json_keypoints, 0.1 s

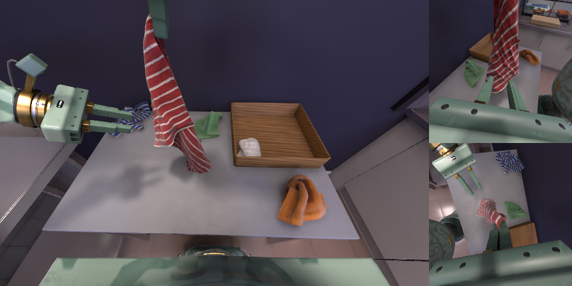R 438 85 1273, 26 22 -94, 96 -4 26, 2. L 403 213 1098, 29 -81 -51, -96 -25 -14, 30. Base. Head 0 52. Camera 152 0 1338, 62 0 -79, 0 -100 0
{"right": {"points": [406.3, 58.7, 1385.6, 427.4, 85.1, 1270.0, 448.4, 84.3, 1275.6]}, "left": {"points": [368.8, 310.7, 1159.1, 379.1, 207.1, 1094.3, 427.4, 219.7, 1101.5]}, "base": [0.0, 0.0, 0.000], "head": [0.000, 0.908]}

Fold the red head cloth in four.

{"right": {"points": [406.2, 58.7, 1385.7, 428.0, 85.0, 1270.2, 447.8, 84.3, 1275.6]}, "left": {"points": [368.8, 310.8, 1159.1, 379.1, 207.1, 1094.4, 427.4, 219.7, 1101.5]}, "head": [0.002, 0.907]}
